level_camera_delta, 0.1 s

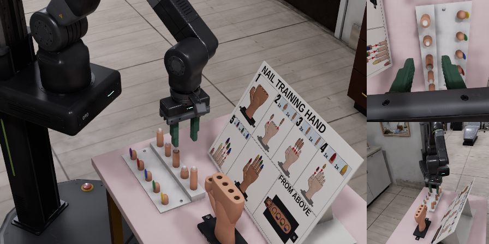R 6 874 1110, 0 100 1, -89 0 -46, 40. Camera 1018, 0 60 80, 100 0 0

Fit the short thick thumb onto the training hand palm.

R500532497499500500500
